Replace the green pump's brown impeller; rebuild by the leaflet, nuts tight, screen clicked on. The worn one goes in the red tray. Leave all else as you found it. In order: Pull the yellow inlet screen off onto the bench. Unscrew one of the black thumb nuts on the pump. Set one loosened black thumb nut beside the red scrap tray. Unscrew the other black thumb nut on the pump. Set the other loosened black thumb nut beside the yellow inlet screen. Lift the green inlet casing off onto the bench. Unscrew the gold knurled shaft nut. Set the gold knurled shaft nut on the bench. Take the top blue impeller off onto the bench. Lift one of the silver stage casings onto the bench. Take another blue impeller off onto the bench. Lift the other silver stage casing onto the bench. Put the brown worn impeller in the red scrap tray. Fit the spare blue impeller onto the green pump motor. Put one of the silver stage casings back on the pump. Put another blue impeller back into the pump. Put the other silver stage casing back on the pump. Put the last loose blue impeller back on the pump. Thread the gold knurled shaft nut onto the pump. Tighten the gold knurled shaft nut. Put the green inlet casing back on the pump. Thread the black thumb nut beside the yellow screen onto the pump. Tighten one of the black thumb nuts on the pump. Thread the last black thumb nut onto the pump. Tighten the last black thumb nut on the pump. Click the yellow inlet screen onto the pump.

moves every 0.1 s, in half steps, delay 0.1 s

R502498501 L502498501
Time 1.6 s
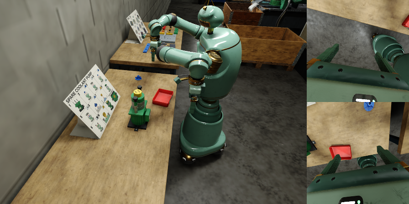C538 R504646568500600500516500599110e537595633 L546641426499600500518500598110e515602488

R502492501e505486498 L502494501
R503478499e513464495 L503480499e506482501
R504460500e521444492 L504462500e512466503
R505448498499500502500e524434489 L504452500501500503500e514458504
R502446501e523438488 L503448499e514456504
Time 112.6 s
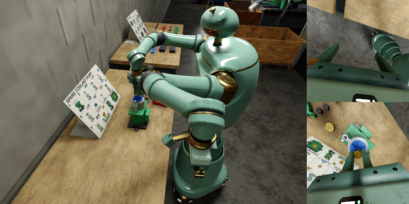C538 R479654466500600500579500438024e507596532 L528623329499600500512500599110e498587391

R499498497499382502500
R499498497500380500500
R501498498500380500500e502490496
R501498498499382502500
R501498498500382500500
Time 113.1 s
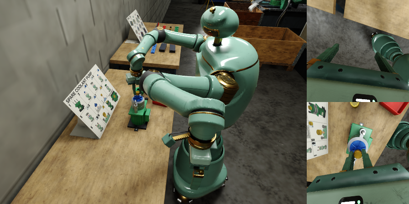C538 R478654466500600500590500545024e508591531 L528623329499600500512500599110e498587391

R501496498500382500500
R501496498500382500500
R501496498500382500500
R501496498500386500500
R501496498500406500500
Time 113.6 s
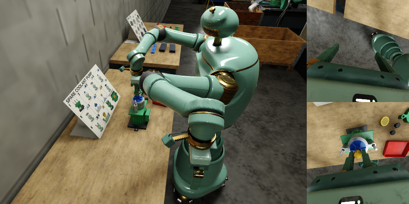C538 R478654466500600500499500600024e509588530 L527623329499600500512500599110e498587391

R503496499500432500500
R503498499500464500500
hold
hold
R500498500500500500513
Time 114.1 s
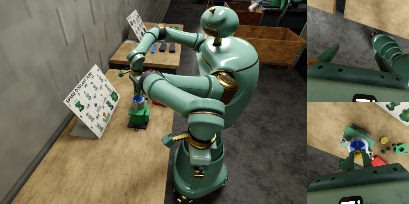C538 R478654466500600500448500586024e509587530 L527623329499600500512500599110e498587391

hold
R502498501
hold
R502498501500506500500
R500498500500534500500
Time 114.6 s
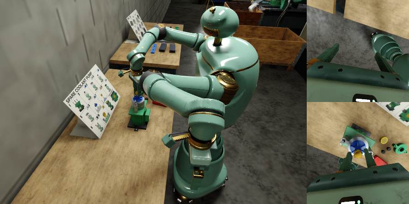C538 R478654466500600500448500586037e509586530 L528623328499600500512500599110e498587391

R500500500500566500500e497514503
R502500501500594500500
R502500501500610500500
R502498501499618502500
R502500501499618502500
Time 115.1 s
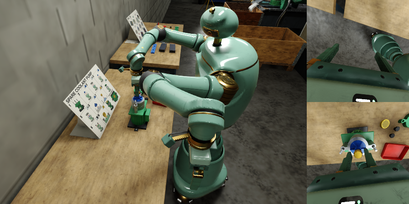C538 R478654466501600500513500599037e509589531 L527623329499600500512500599110e498587391

R500500500498618499500
R500500500498618499500
R500498500500618500500
R502498501500618500500e497518503
R502500501500618500500
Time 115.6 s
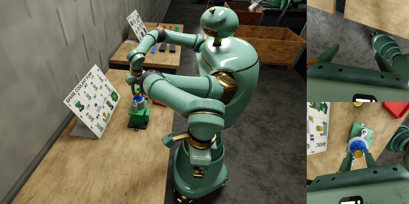C538 R478654466500600500595500531037e508591531 L527623329499600500512500599110e498587391

R500500500500618500500
R500500500500618500500
R501498498499618502500
R502500501500618500500
R502500501500618500500e497524501
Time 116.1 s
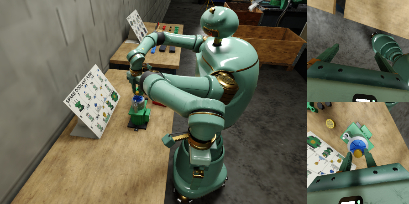C538 R478654465500600500569500428037e507596532 L527623328499600500512500599110e498587391

R502500501500618500500
R500500500500618500500
R500498500500618500500
R502498501500618500500
R502500501500618500500
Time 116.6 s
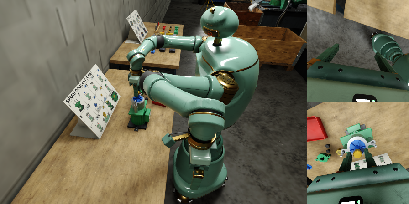C538 R478654465500600500465500406037e507601532 L528623328499600500512500599110e498587391

R502500501500618500500
R500500500500618500500e500530496
R500500500500618500500
R502500501500618500500
R502500501500616500500
